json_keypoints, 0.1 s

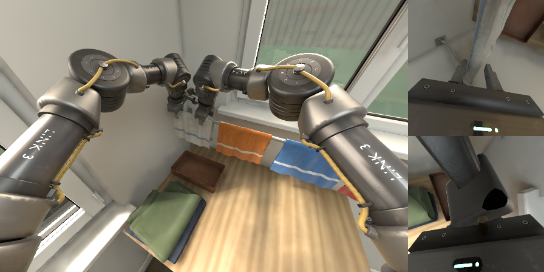R 712 38 382, 45 12 -89, 84 -39 37, 39. L 769 169 381, 45 12 -89, -84 39 -37, 40. Base. Head 3 39. Camera 136 4 743, 78 4 -63, 5 -100 0
{"right": {"points": [657.8, 23.4, 488.0, 687.0, 49.1, 370.7, 736.4, 26.0, 392.7]}, "left": {"points": [715.4, 155.1, 487.0, 743.7, 180.8, 369.4, 794.4, 157.5, 391.9]}, "base": [0.0, 0.0, 0.000], "head": [0.051, 0.680]}

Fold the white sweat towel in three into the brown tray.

{"right": {"points": [656.1, 24.4, 487.8, 685.2, 50.1, 370.5, 734.7, 27.0, 392.4]}, "left": {"points": [714.6, 156.1, 485.8, 743.0, 181.8, 368.2, 793.6, 158.5, 390.6]}, "base": [0.1, 0.0, 0.000]}
